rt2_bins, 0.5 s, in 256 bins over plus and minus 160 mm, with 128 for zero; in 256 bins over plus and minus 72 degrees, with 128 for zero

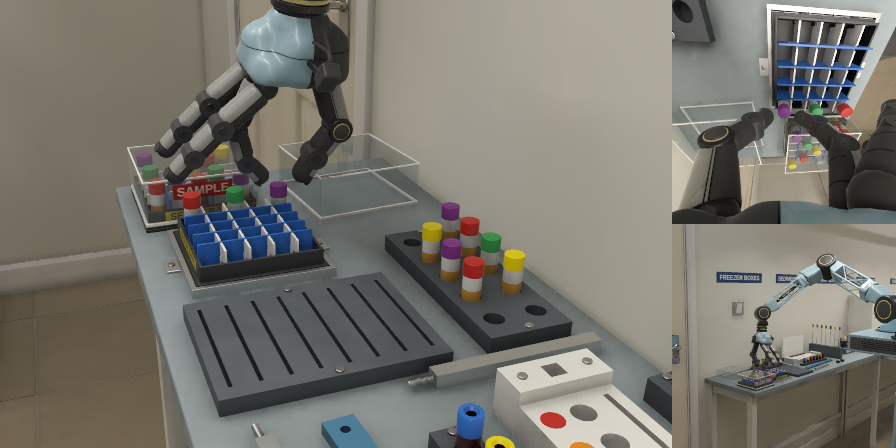R 703 229 83, -8 14 -99, -100 4 9, 27, tips 0 -26 176, 30 123 158, 0 24 178, -30 124 158. Camera 439 -536 370, 36 84 -41, 92 -39 1

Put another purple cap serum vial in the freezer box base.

0 161 67 137 127 125 98 209 128 128 128 128 128 127 128 128 128 128 128 128
